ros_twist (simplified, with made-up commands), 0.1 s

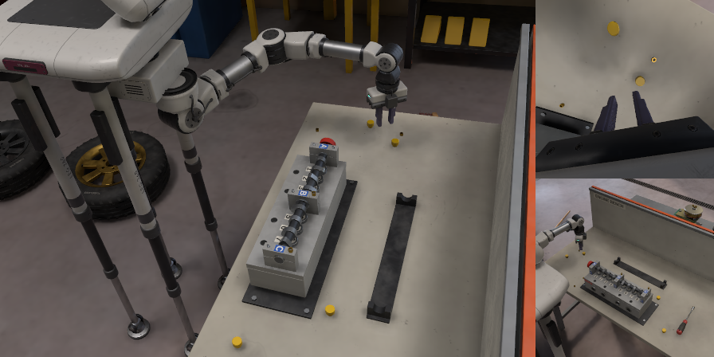R 771 289 930, -2 -1 -100, 82 57 -2, 28. Base. Camera 1005 -1088 1997, -32 66 -68, 93 34 -11

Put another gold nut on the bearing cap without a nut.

twist: {linear: {x: 0.100, y: 0.182, z: -0.117}, angular: {x: 0.01, y: 0.02, z: 1.01}}
gripper: {position: 0.028}
cmd_vel: {linear: {x: 0.000, y: 0.000}, angular: {z: 0.00}}
